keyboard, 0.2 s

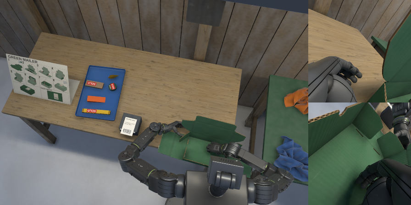R 327 1776 497, 13 99 8, -92 9 37, 40, tips 13 13 105, 18 66 105, 3 66 105, -10 66 102, -23 67 92. L 146 1740 626, 83 35 -43, -41 -13 -90, 57, tips 11 -5 105, 18 -75 105, 3 -75 105, -11 -75 102, -23 -75 92. Base. Camera 2594, -2 90 43, 100 2 0

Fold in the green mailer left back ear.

R> f1 z5 L> d16 r4 s7 e2 z3
